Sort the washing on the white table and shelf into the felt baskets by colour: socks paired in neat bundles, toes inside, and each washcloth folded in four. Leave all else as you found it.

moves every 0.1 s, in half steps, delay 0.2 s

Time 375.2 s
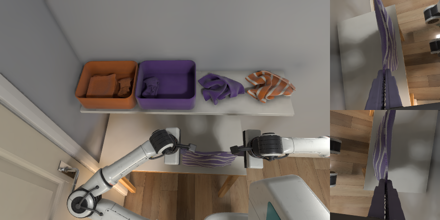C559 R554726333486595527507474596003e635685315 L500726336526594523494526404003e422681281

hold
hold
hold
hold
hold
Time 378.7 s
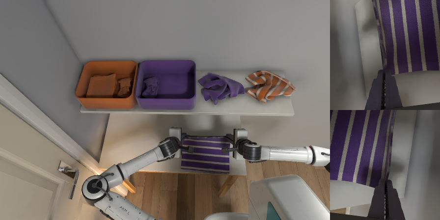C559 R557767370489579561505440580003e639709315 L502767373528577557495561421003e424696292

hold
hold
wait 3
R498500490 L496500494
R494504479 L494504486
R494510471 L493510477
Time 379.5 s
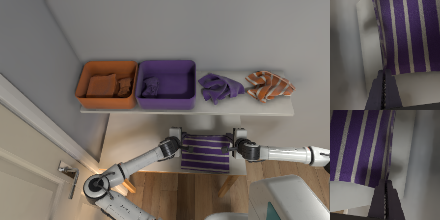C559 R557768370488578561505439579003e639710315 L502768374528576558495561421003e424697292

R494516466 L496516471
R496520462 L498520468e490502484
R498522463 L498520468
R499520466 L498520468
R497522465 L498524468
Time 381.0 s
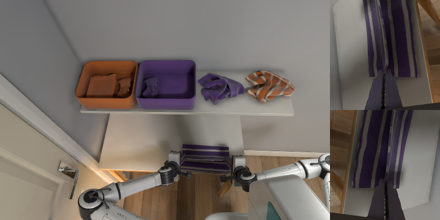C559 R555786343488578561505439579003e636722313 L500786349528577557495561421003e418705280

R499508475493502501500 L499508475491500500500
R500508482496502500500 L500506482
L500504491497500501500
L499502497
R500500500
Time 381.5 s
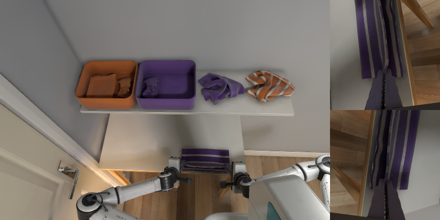C559 R554788336488582557506444582003e635724313 L499788342528580553494556418003e417705278

hold
R500500500500500500511 L500500500500500500511
R501498498
hold
L499500497
hold
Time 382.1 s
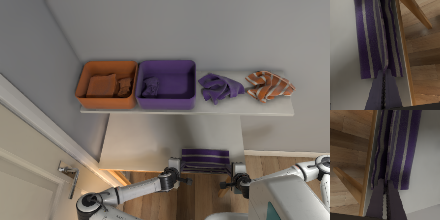C559 R554788336488582556506444582014e635724313 L499788342528580553494556417015e417705278

L500500500
hold
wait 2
R511498496497500501503 L490498497498500499503
R521496494496500500504 L478498496
R530494492496498500500 L467494495495500502500
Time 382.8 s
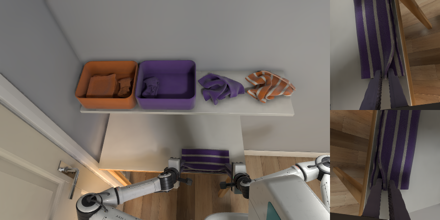C559 R555788336488582556506444583014e636723313 L498788342528581552494555417014e417705277

R536492491493498501500 L463490498490500502500
R534484494488500501500 L466484501488500501500
R528476498487500500500 L472478502488500501500
R520470501487502500500 L481470502487500500500
R513466502487502500500 L488462503487500500500
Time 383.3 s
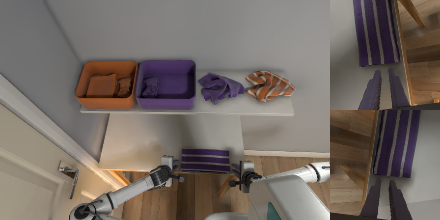C559 R564784334487586549506452587018e647719309 L490784341527585545494548413017e414703268

R510464503488500501500 L492464503488500501500
R507468503488500501500 L494470504490500502500
R505476503491500500500 L494476504493500501500
R504482502496500500500 L495484502494500499500
L497492501
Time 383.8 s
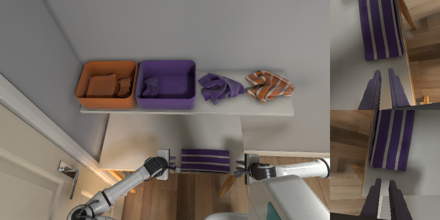C559 R566775335487591539506461592018e650712309 L487775342527589536493539408017e414701268

hold
L500500500
R500500500
L500500500499498502500
R504496500496498503500 L506498501497492501500
R510490498497498507500 L513498502496484500503
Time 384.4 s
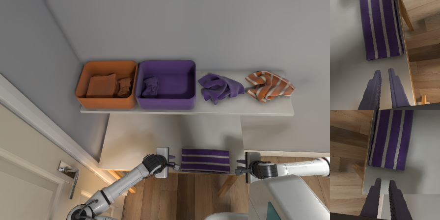C559 R567774335487591538506462592018e651711308 L487774342526590535494537407017e414701269

R514486498496498509500 L520496501492476498500
R517484497494496513503 L523496502490472497505e517484544
R519482498493496514500 L527496504492470498500
R520482496494496513500 L525496503491468500507
R517482497494496513500 L526496501489468499500
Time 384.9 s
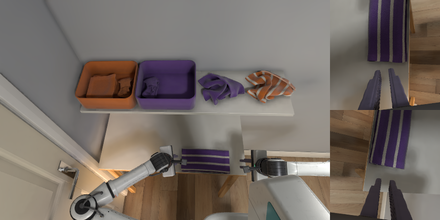C559 R571770334477591533507468594018e661710301 L492773343520592533516531406022e418698279

R517482497493496514500 L526496501490468497500
R517482497493498514500 L526496501490468497500
R518482495492496512503 L526496501490468497504
R517480497494496513500 L526496501489468499500
R517480497494496513500 L526494501489468499500
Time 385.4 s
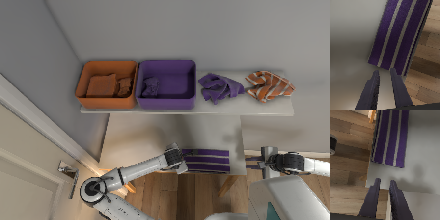C559 R575765333464590526507475596024e671709291 L499772343511595529544521413028e425695292

R520482496494496513500 L526494501490468497500e534480539
R517482497493496514500e525488466 L527496500490468497503e534486539
R517482497493496514500e519490469 L528496502490468497500e535488537
R514484498494498513503 L528498502490468497503e534492534
R510486498494498513500 L530504503491470500500
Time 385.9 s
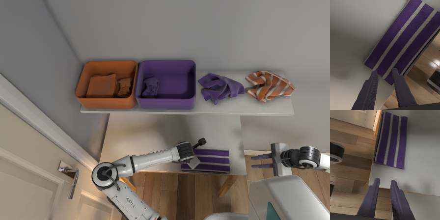C559 R580760332452585519507482598024e677707281 L507771344505598522570512429031e434691304

R507486499493498514504 L530512503491470500500
R507488499493498514500 L531518504490468497500
R506488501493500514505 L533520505490468497504
R505488498494500513500 L533518505490468497500
R507486499496498513500 L533518505490468497503
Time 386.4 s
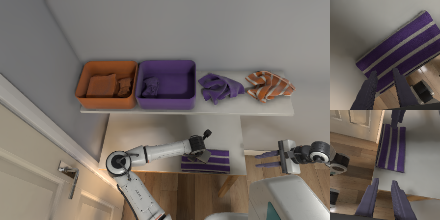C559 R583756332441579513507489599029e681708275 L515774345501599513588506453038e445691313

R507486499495498515500 L533518505490470497500
R506486501493500514500 L533518505492470498500
R506486501493500514500 L533518505492468498500
R507488499496498513503 L531520504492470498500
R507488499497498512500 L523528502494480499500
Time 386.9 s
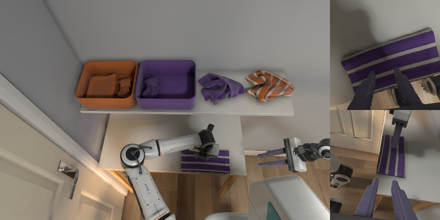C559 R584752332430571509508495600029e682709271 L525779346500600504598501481041e456695320

R504488500495500511500 L513534502496490498503e516512508
R504492500496500509500 L504534502
R503494499497498505500 L499526502
R500496500498500504500 L498514499
R500500500499500502500
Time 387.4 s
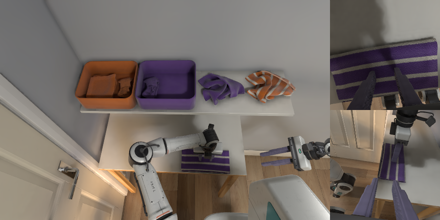C559 R586749332424565505507500600032e683710269 L528787347500600500600500492041e460699322

L500500500
R500500500
hold
hold
L500506500
L500512500
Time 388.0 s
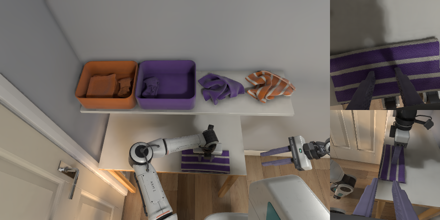C559 R586749332423564505507500600032e683710269 L528788346500600500600500491044e460699322

L500514500
L500512500
L500508500500500500497
L500506500500500500496
L500506500499500502509
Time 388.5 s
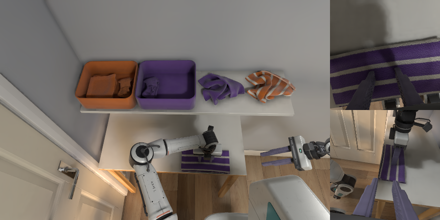C559 R586749332423564505507500600032e683710269 L528790346500600500600500491044e460700322

hold
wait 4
L498506499500500500493
hold
hold
hold
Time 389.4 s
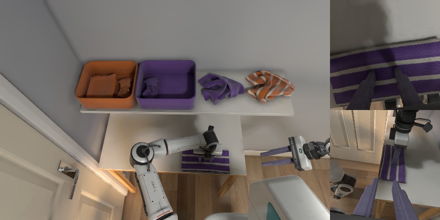C559 R586749332423564505507500600032e683710269 L528790346500600500600500491043e461700322

hold
hold
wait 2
L500506500500500500490
L500506500500500500490
hold
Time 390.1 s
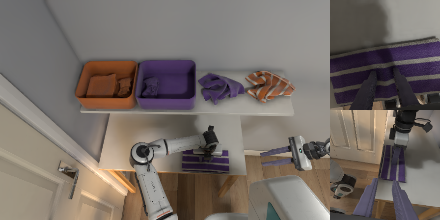C559 R586749332423564505507500600032e683710269 L528790347500600500600500491027e461700322

hold
L498506499500500500494
hold
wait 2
L498506499497500501494
hold
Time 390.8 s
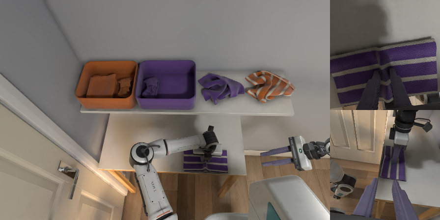C559 R586749332423564505507500600032e683710269 L528790347500600501600500491021e460700322

L498506499500500500500
hold
hold
hold
L498506499499500502497
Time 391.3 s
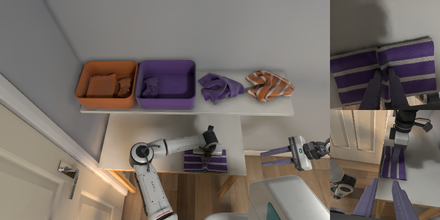C559 R586749332423564505507500600032e683710269 L528790347500600500600500491016e460700322

hold
hold
L498506499500500500497
hold
L498506499500500500497
hold
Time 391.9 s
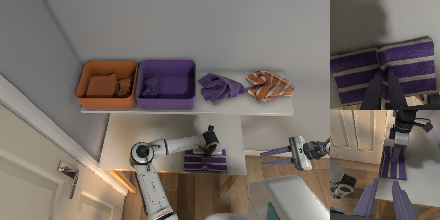C559 R586749332423564505507500600032e683710269 L528790347500600500600500491012e460700322

L498506499499500502497
hold
hold
L498494499503498499500
L499478497504498500497
L499460497505500498500
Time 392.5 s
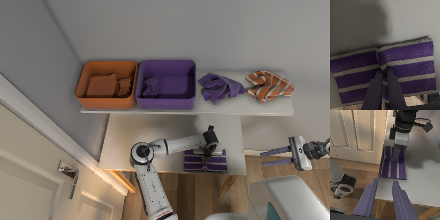C559 R586749332423564505507500600032e683710269 L528790347500600501600500491011e460700322

L501448498507502499500
L499444497509508500500
L500442496509512500500
L499444493508514502500
L499450493508516502500
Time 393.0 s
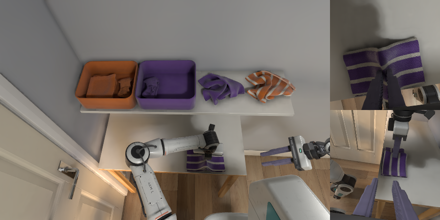C559 R586749332423564505507500600032e683710269 L528778346501600508599500488010e456693320

L499464497505522503500
L496476498503528504500
L496480498503530504500e496482494
L496482498503532504500
L497482496502532505500
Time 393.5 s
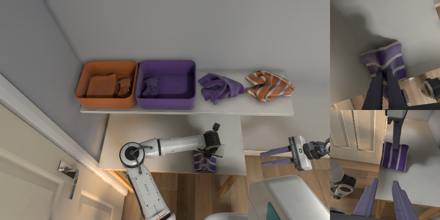C559 R586749332423564505507500600032e683710269 L527767345501599513595503468010e454687318

L495482496502530505500
L497482496503530504500
L496482498503530504500
L495482497502530505500
L495482497502530505500
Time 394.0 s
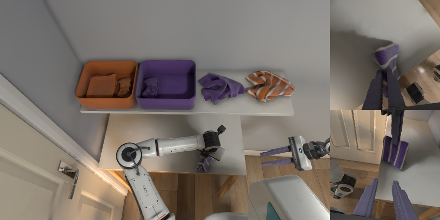C559 R586749332423564505507500600032e683710269 L526762344502599516581508442009e452685316

L496482498503530504500
L495482497503530504500
L486480498502530505500
L478478500504530506500
L473478500504530506500
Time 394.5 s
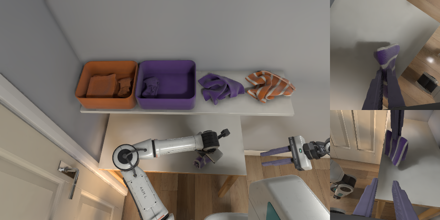C559 R586749332423564505507500600032e683710269 L525757343502598517560513421009e450683314

L471478499503530508500
L473478500505530509500
L473478500505530507500e475490479
L473480500504530506500e476488477
L473480500503528508500e476494480
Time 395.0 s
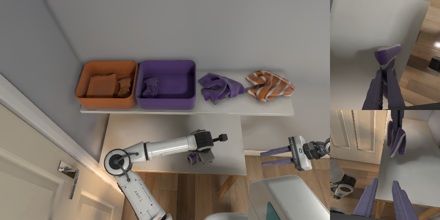C559 R586749332423564505507500600032e683710269 L517750343501598521534519408009e443681309

L473478500503528508497e478498481
L473478500504530506500
L475480501504526506500
L479484501504522506500
L484488501502518505500
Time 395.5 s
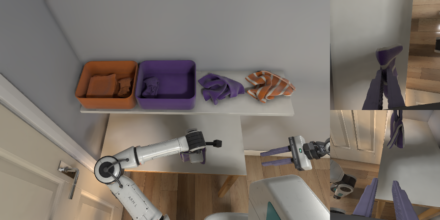C559 R586749332423564505507500600032e683710269 L510744343502597524506524403009e437681303

L488490501501514503500
hold
hold
hold
L500500500501502503500
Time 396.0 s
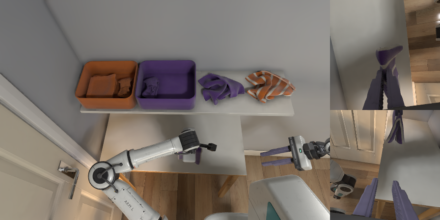C559 R586749332423564505507500600032e683710269 L507742343502597526494526404008e435681301

hold
hold
hold
hold
hold
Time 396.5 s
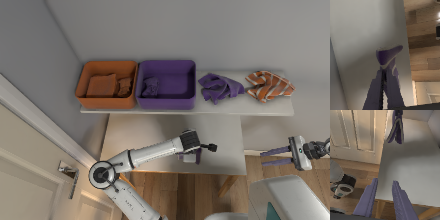C559 R586749332423564505507500600032e683710269 L507742343501597526493526404008e435681301

hold
hold
R496502500500500504500
R490502502501500512500
R486504502502500519500
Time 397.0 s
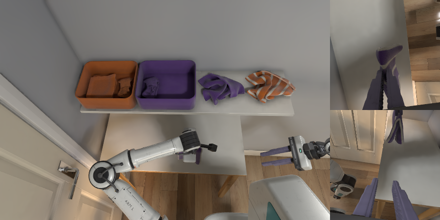C559 R586749332423564505507500600032e683710269 L507742344501597526493526404008e435681301

R480504504502500523500
R480506504501500525500
R482504505501500525500
R482504505501500525500
R482504505501500525500
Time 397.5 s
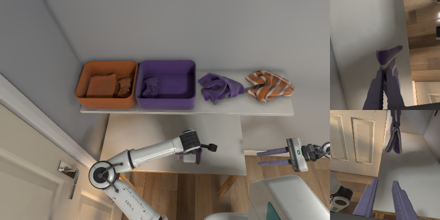C559 R581751333412547506506500600032e683715267 L507742344501597526493526404008e435681301

R483504503502502523500
R488504503502502519500
R490502502502500514500
R492502503501500512500
hold
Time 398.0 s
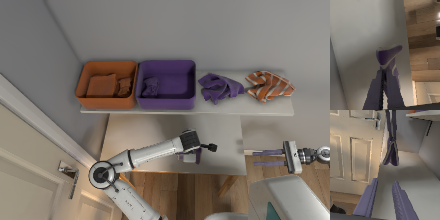C559 R577752334404528507507500600032e681721267 L507742343501597526493526404008e435681301

hold
hold
hold
R500492500e501486503 L500492500e497490496
R500478500e501472503 L500478500e497476496
R500462500e500464500 L501462498e498468499
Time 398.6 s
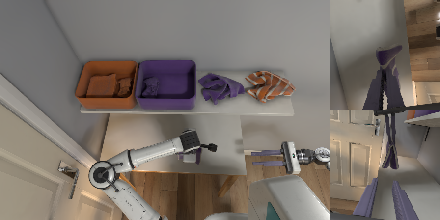C559 R576752334403524507507500600032e681721267 L507742343501597526493526404008e435680301

R501452498e501460498 L501452498e498462499
R501458498e500462500 L500458500e498462499
R500464500e500464500 L500464500e498464499
R499466502e499466502 L500466500e498464499
R500466500e499466502 L500468500e498466499
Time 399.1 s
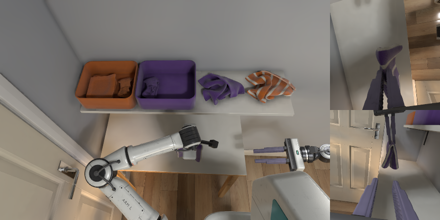C559 R576741334403524507507500600032e682711267 L507731343501597526493526404008e435670301

R500466500e500466500 L500466500e498468499
R500468500e500468500 L500466500e498468499
R500468500e500468500 L500468500e498468499
R500470500e500468500 L500470500e498468499
R500470500e498468499 L500470500e498468499
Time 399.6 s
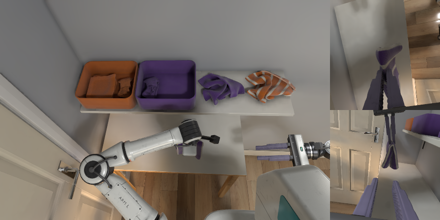C559 R576731334403524507507500600032e682702267 L507721343501597526493526404008e435660301

R500476500e497470501 L500476500e497468501
R500488500e497480501 L500488500e497480501
hold
hold
hold
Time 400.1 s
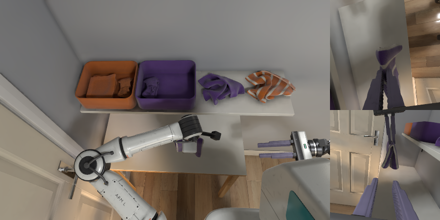C559 R576725334403524507507500600032e681695267 L506716343501597526493526404008e435654301

hold
hold
R500500500
L500498500
L497484501503500499500
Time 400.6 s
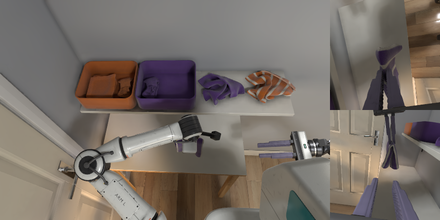C559 R576725334403524507507500600032e681696267 L506716343501597526493526404008e435654301

L493468501
L488450501505502498500
L487438505507502499500
L487434505509500500500
L487434505509500500500
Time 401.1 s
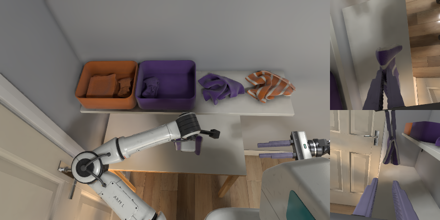C559 R576726334403524507507500600032e681696267 L505707344503596529493529405008e433652298

L485434504508500502500
L485434504508500502500e497476483
L488434507512500499500e498478481
L489434513513500500500e498482486
L490434515513500500500e501482489
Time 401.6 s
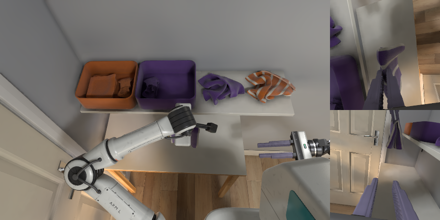C559 R576726334403524507507500600032e681696267 L501689345502593537494537407008e432647293

L489434517514500498500
L489434517516500499500
L489434517516500499500
L491434518515500501500
L491436518515500501500
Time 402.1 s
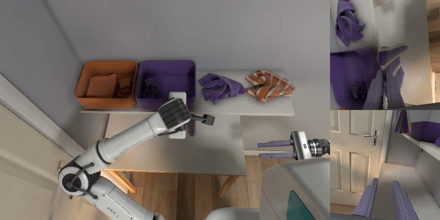C559 R576726334403524507507500600032e681696267 L498670349504587549494549413008e432643291

L493446528518500500500
L493458541518500500500
L495474556518500500500e502498501
L495486566519500498500
L495488571519500498500
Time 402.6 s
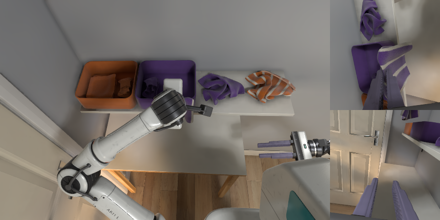C559 R576726334403524507507500600032e681696267 L496656358504579561494561421008e433640290

L495490571519500498500
L496490569518500500500
L496492567518500500500
L501500567516500499500
L501508567514500498500
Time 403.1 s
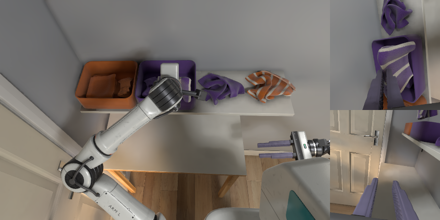C559 R576726334403524507507500600032e681696267 L494653377505568573495573432007e434643294

L502516565512500499500e506508514
L503518563512500499500
L505518563512500499500
L505522563509500500500
L504524560509500500500
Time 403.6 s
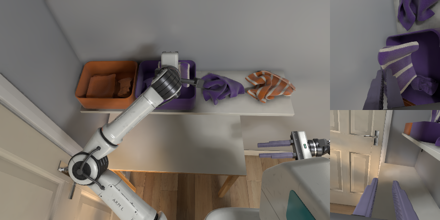C559 R576725334403524507507500600032e681695267 L495656395505559580496580441007e437646299

L503530553509500500500
L503536539
L502540528
L502534519
L501524512
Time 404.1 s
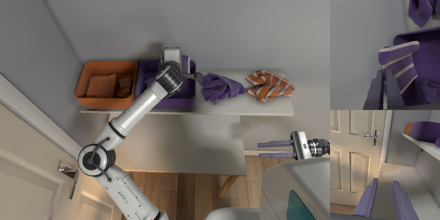C559 R576726334403524507507500600032e681695267 L496665409505555583496583445007e440650305

L500512504
L499504502
hold
L500500500501500498500
hold
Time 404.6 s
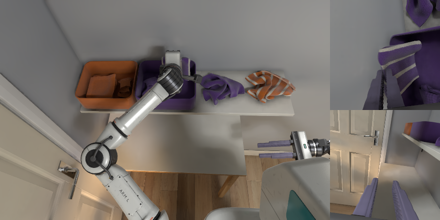C559 R576726334403524507507500600032e681695267 L496670412505555583496584445007e440652305

hold
hold
L500498500
hold
hold
